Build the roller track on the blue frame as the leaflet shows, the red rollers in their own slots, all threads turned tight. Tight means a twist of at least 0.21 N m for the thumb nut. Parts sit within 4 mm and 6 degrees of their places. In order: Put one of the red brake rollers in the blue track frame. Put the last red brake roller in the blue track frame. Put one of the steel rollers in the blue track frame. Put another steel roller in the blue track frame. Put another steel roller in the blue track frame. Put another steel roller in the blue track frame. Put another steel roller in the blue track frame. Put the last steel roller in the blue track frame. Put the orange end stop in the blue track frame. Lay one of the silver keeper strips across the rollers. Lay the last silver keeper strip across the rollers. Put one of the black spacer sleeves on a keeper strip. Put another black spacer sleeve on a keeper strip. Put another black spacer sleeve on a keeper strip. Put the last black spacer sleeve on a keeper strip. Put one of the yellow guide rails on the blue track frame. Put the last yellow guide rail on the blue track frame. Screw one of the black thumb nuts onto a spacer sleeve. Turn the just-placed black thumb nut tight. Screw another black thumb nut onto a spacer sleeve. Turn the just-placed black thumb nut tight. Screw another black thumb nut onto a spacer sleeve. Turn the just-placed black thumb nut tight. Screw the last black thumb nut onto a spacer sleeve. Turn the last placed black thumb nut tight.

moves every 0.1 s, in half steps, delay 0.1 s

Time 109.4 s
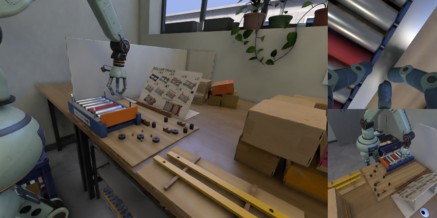C520 R437554460490599501566506575018t500477647i510510643m490510644e420429403

R503502500
R499502502502502501500
hold
R500500500500500500500
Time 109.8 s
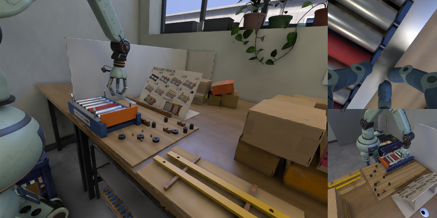C520 R437554460489599502567506574018t500477647i510510643m490510644e420429404

hold
hold
R499502502498500499500
R498504503497500498500
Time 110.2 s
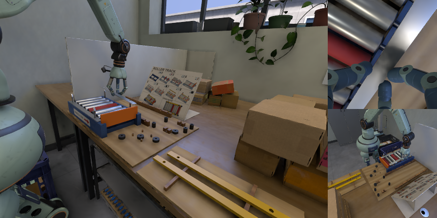C520 R437554460489599501567506574018t500477647i510510643m490510644e420430404

R496504502498498496500
R497504500498500496500
R499504502497502498500
R499504504497500498500
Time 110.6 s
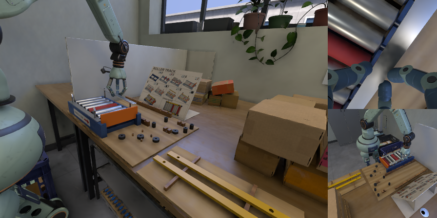C520 R437555460492600499567506574018t500477647i510510643m490510644e420430405

R499504502
R497502498497498498500
R498502496
R502502497498500499500
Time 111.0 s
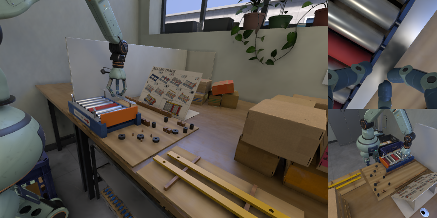C520 R437556460493600497566506575018t500477647i510510643m490510644e419431406

R502504501500502497500
R499504504
R499504502
R502502497
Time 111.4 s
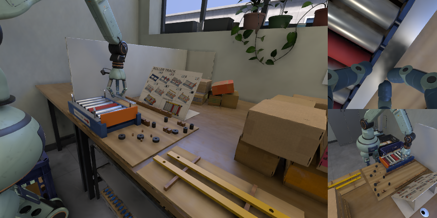C520 R437557460495600497567506574018t500477647i510510643m490510644e419432406

hold
hold
R500500500i498494498
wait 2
R498504503
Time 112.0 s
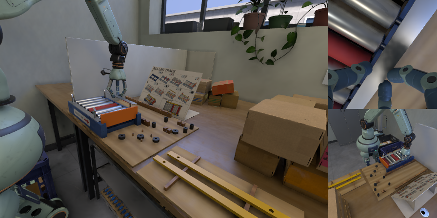C520 R437557460495600497567506574018t500477647i510510643m490510644e419432406

R495508503
R500510500
R505508497498500499500
R501506498
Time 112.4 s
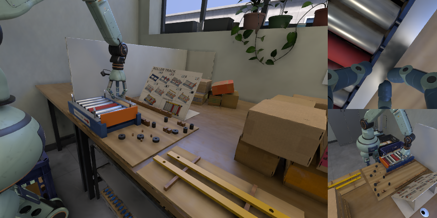C520 R437559460495600497567506574018t500477647i510510643m490510644e419433407

R496506502
R498506503
R502506501
R503506500
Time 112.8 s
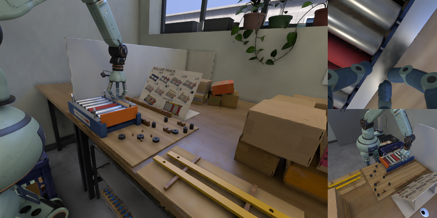C520 R437560460495600496567506574018t500477647i510510643m490510644e419434408

R502506497
R498506499
R495506503
R500506503
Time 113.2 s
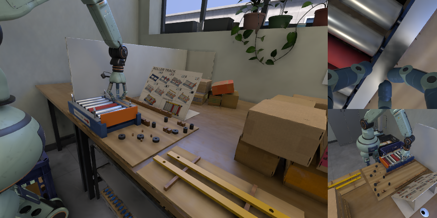C520 R437562460495600496567506574018t500477647i510510643m490510644e419435408

R506506499
R501506498
R496506499
R496506502
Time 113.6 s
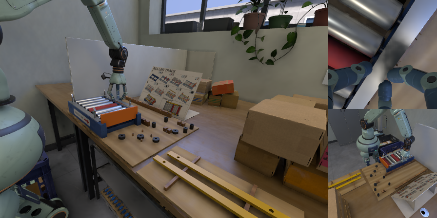C520 R437563460495600496567506574018t500477647i510510643m490510644e420435409

R500506503
R503506500i499493498m502493497
R502506497
R498508499
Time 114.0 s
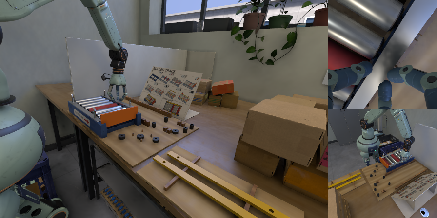C520 R437565460495600496567506574018t500477647i510510643m490510643e420436409

R496506505i497495498m503494498
R500506503
R504506498
hold
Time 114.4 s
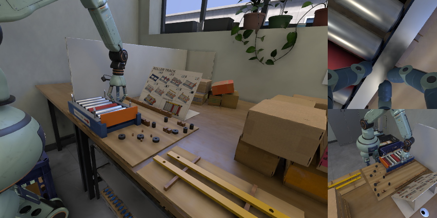C520 R437566460495600496567506574018t500477647i510510643m490510644e420437410

R498502499t500508497i498495499m502495498
Rt500503499i499498499m501498499
Rt500499500i501501500m499501500
Rt500497500i503502500m497502500
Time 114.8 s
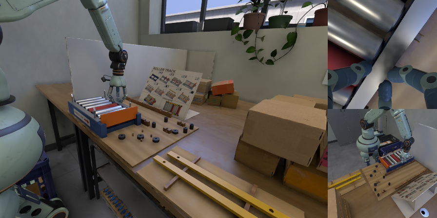C520 R437566460495600496567506574019t500475647i510510643m491510643e420437410

Rt500495500i505503501m495503501
Rt500495499i511503502m488504502
Rt500497499i510502502m489503502
Rt500500499i508501502m491501502
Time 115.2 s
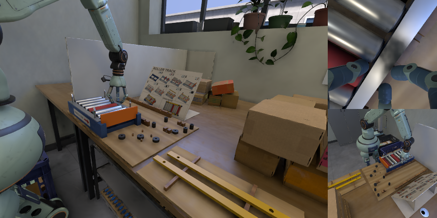C520 R437566460495600496567506574034t500470647i519513645m481514645e420437410

Rt500502500
Ri503500501
Rm499500501
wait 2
R500486500
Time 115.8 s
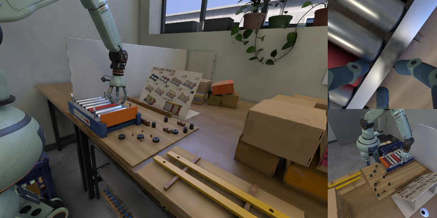C520 R437566460495600496567506574038t500472647i523513646m477514647e420437410

R500468500
R504444498
R511430493t500504500i497498500m503498500
R536438477500496500500t500504499i496498499m504497498
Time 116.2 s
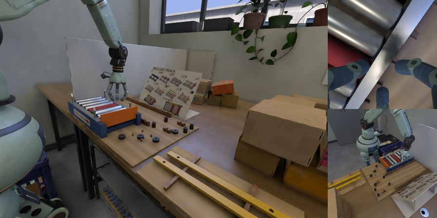C520 R437560460495600497567506574039t500472647i523513646m477514647e419433407

R559458460500492500500t500503500i497499500m503498500
R575478449501490498500t500503499i497498499m504498499
R580492446501490498500t500499501i501501501m499501501
R580500446501490498500t500503499i496498499m504498499
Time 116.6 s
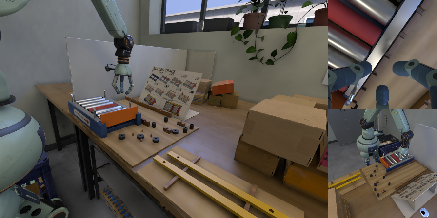C520 R449550452496600497563505577031t500476646i520512646m480511646e423426399

R580500446501488498500t500500501i500500501m499501501
R581500444500488497500
R583500443501490496500i502501501m498501501
R580500446502490497500
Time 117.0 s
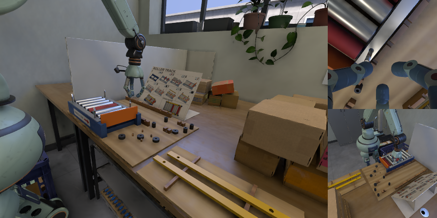C520 R469550439498600498556503583029t500477647i519511646m480512647e433426391

R580500446501490498500
R580504446501490498500
R577512446501490498500
R560532458500492497500
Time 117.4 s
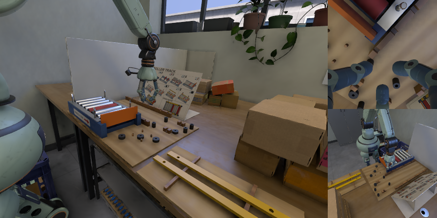C520 R487550427499600500549501587031t500477647i520512647m480512647e441428386

R538548474500496497500
R519548489501498498500
R505534497
R500516500
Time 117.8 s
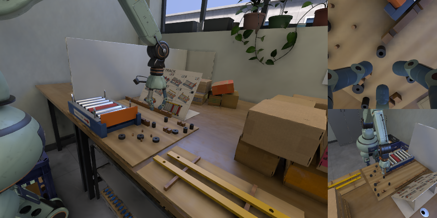C520 R494559422499600500546500589031t500477647i520512647m480512647e447434386

hold
R500500500
hold
R500502500
R497514498e497514500
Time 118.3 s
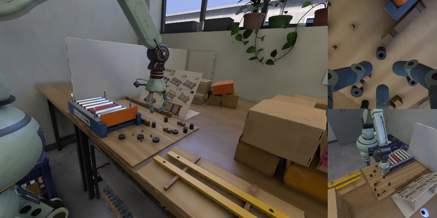C520 R494560421500600500546500589031t500477647i520512647m480512647e447434387

R497530498e494532498
R497536498e492544497
R500526500e491538495
R505512504e494522498
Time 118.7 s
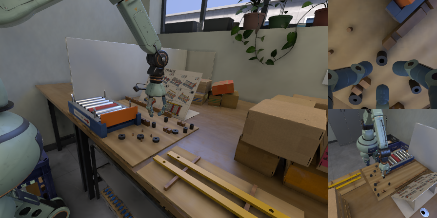C520 R493567421500600500546500589031t500477647i520512647m480512647e446442386

R505502504
hold
R500500500
hold
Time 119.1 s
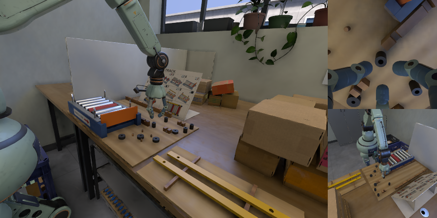C520 R494568421500600500546500589031t500477647i520512647m480512647e445442386

R500500500
R500508500498502499500
R498520499498506499500
R498532496500510500500
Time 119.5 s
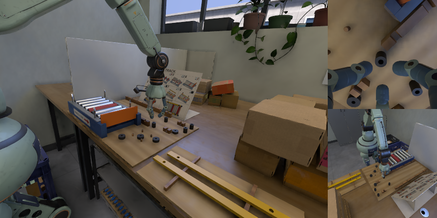C520 R494569421500600500547500588031t500477647i520512647m480512647e446443386

R497542495500512500500
R498540496500510500500
R498534499t500502500i499499500m501499500
R500522500t500506500i496497500m505497500
